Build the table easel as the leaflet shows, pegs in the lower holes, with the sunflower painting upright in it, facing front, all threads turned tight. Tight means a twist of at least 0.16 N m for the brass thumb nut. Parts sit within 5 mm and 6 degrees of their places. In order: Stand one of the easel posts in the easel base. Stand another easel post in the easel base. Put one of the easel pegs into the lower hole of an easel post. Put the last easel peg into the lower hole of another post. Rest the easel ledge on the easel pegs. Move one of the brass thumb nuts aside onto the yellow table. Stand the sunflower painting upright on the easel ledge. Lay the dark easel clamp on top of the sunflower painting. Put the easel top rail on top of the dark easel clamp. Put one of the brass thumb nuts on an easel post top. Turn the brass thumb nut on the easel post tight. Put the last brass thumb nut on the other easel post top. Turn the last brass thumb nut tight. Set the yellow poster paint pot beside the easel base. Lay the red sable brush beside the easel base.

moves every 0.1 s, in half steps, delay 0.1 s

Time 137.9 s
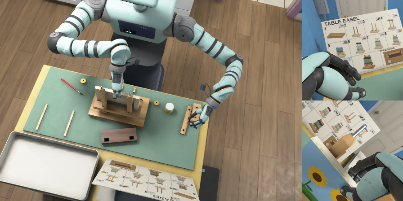C566 R487771373497600496487496401012t515529603i520554606m505553605e422748419 L569786348438578494507513599013t513474605i520448605m506448605e632788430

Rt500494500i500506500m500506500
R499498504t499490501i500506500m500507501
hold
hold
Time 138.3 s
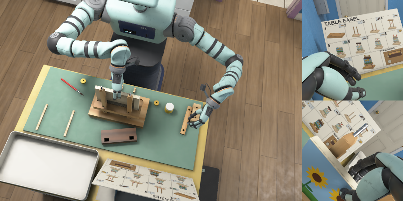C566 R487771373497600496487496401027t514521604i520560606m505560605e422748419 L569786348438578494507513599013t513474605i520448605m506448605e632788431

R498494502t499498501m501501500
R498478502
R498462502
R499456504
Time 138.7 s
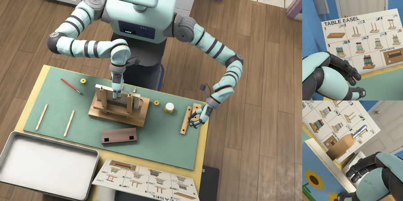C566 R487769372497600496487496401030t513518605i520561606m505561605e422745419 L569786348438578494507513599013t513474605i520448605m506448605e632788431

R499462504e508488500
R498476502
hold
hold
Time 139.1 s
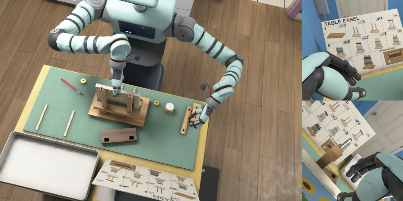C566 R487763373497600496487496401030t513518605i520561606m506561605e423743420 L569786348438578494507513599013t513474605i520448605m506448605e632788430

hold
hold
R499496504e494474511
Re492448522
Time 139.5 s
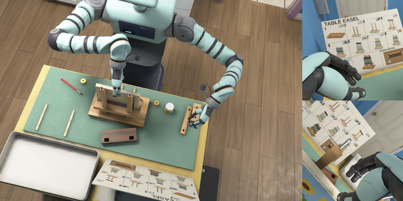C566 R487763373497600496487496401030t513518605i520561606m506561605e423740421 L569786348438578494507513599013t513474605i520448605m506448605e632788431

Re496440527 Le495506495
Re500438531
Re504444530
Re505458523
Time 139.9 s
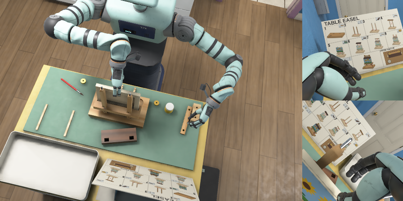C566 R487763373497600496487496401030t513518605i520561606m506561605e423727428 L569786348438578494507513599013t513474605i520448605m506448605e631789430

hold
hold
hold
hold
R492494483506494491500t500495500i500504500m500504500 L492490512494512491500i500499500m500499500
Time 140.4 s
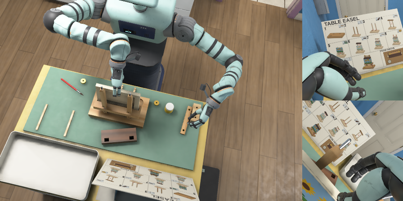C566 R487763373497600496487496401030t513518605i520561606m506561605e423724429 L569786348438578494507513599013t513474605i520448605m506448605e631789430

R488490462512486481500t500490500i500509500m500510500 L486482521488524482500
R483490450515482476500t500485500i500514500m500515500 L483480524486528481500
R481494449515482472500t500482500i500517500m500517500 L483482524484528481500
R481500447512482471500t500483500i500518500m500518500 L483480524484528481500
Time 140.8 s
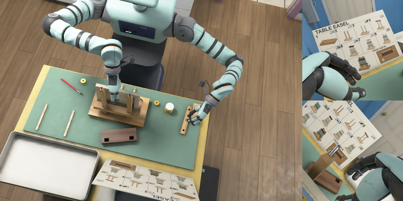C566 R485761364511599506497507400051t513508605i520571606m506572605e419733426 L567783352447585496525520595014t513474605i520447605m506447605e631787429

R483508446512482471500t500486499 L483480524486528481500
R483518446510484469500i500507499 L483480526486528481500
R481528447508486470500t500497499 L483482526486528481500
R480540451506490470500 L483480524486528481500
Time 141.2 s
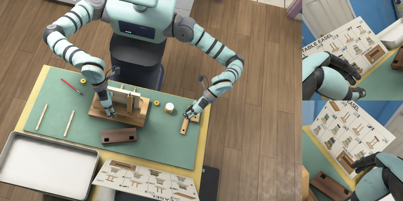C566 R482764352532593518513515402080t513492604i520587605m506586606e419745421 L564780357460591496548525584014t513474605i520447605m506447605e631784427

R483548459504492473500 L483480524486528481500e490492480
R484554464503494475500 L483482526486528481500
R487560468501498473500 L483482526484528481500
R486576470498502472500 L483482526484528481500
